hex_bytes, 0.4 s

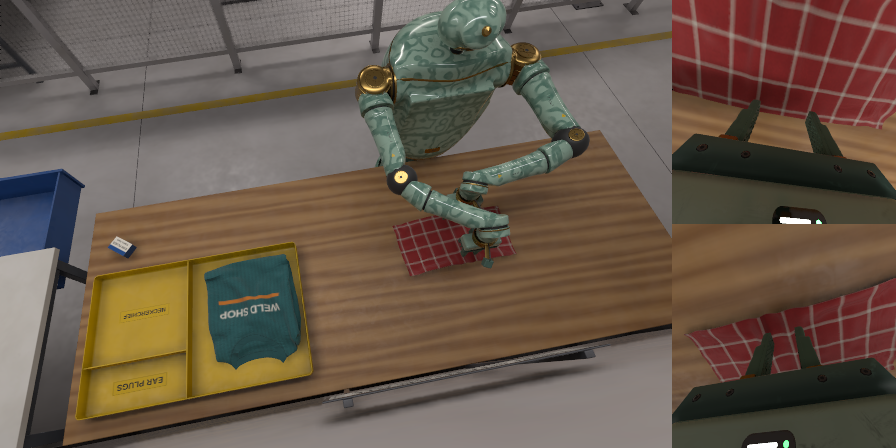R 423 1065 388, 1 100 0, -99 1 -17, 30. L 395 1068 533, 0 100 0, -98 0 -17, 64. Base. Camera 1137, -2 91 42, 100 3 0

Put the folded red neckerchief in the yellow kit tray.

7FE7ED8168018047E1B947F68128098008008006A2800800800
